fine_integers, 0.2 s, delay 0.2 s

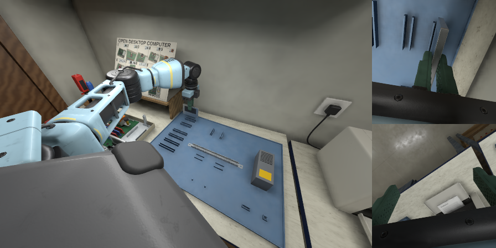R 331 -374 400, 0 0 -100, 0 100 0, 110. L 599 501 105, 0 0 -100, 94 33 0, 9. Base. Head 49 41. Camera 180 63 509, 49 56 -66, 75 -66 0
33082,-37398,40016,-2,31393,12,11000,59890,50141,10524,18104,25607,-19,876,0,0,0,8515,7214

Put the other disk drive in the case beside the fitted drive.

33094,-37386,40012,-3,31395,10,11000,58417,49927,14448,18112,25607,-23,0,0,-22,-1,8496,7214
